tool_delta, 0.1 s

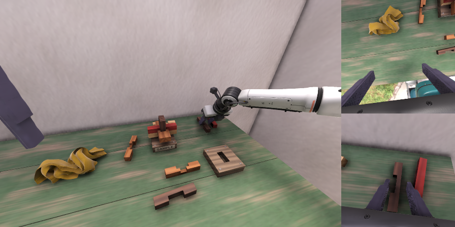R 201 371 552, -12 82 56, 98 0 21, 45. L -280 118 116, 0 100 0, 97 0 25, 128. Base. Camera 401, 0 49 87, 100 0 0

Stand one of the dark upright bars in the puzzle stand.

R500500512500500500500 L500500500 B500500500
